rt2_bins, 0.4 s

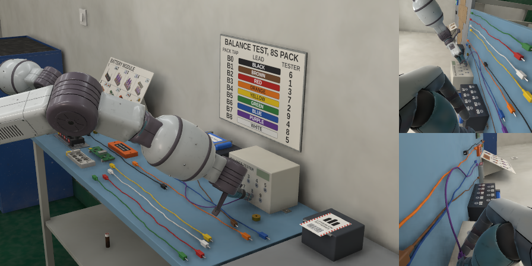R 941 -522 42, 78 4 -62, 0 100 6, 0, tips 21 45 153, 24 70 155, 9 56 79. L 757 38 164, 79 -7 -61, 1 100 -9, 5, tips 21 -40 153, 24 -76 155, 8 -55 93. Base. Camera -26 -1702 763, 53 78 -32, 83 -56 0

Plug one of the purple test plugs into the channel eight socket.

0 135 128 127 128 128 128 255 128 128 128 128 128 128 128 128 128 128 128 128 128 128 128 244 128 128 128 128 128 128 128 128 128 128 128 128
